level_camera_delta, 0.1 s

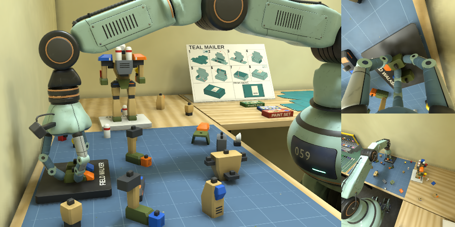R -205 282 649, 4 100 -2, -69 4 72, 29, tips 0 -24 146, 19 10 145, -20 10 146. Base. Camera 1099, 0 23 97, 100 0 0

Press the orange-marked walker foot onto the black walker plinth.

R500506500500500500484t500519491i483488490m520484487 B500500500
